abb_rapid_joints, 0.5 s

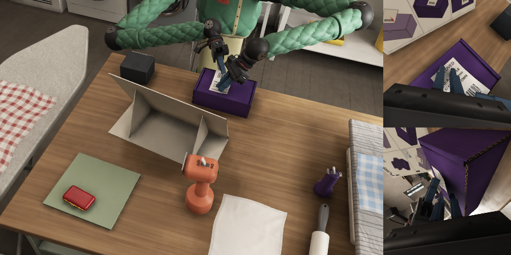R joints 68 36 -60 126 -151 75 161, 764 0 102, 83 37 -41, -47 8 -88, 14. L joints 111 34 -107 98 -70 48 -6, 850 -3 93, 25 -52 -82, -90 -43 0, 13. Torso joints 506. Base. Camera 1940 -69 1060, -66 -2 -75, -13 99 9
T_ROB_R: MoveAbsJ [67.7,35.7,-60.3,126.3,-151.4,75.4,160.7], vmax, fine, tool0;
T_ROB_R: g_MoveTo 14.2;
T_ROB_L: MoveAbsJ [111.2,34.3,-106.5,97.9,-70.3,48.3,-5.7], vmax, fine, tool0;
T_ROB_L: g_MoveTo 13.4;
Set_torso [506.2];
Set_base [0.0,0.0,0.0];

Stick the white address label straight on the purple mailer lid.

T_ROB_R: MoveAbsJ [69.3,37.7,-58.7,130.9,-148.4,78.9,161.9], vmax, fine, tool0;
T_ROB_L: MoveAbsJ [111.0,34.2,-106.6,97.8,-70.2,48.3,-5.8], vmax, fine, tool0;
T_ROB_L: g_MoveTo 13.6;
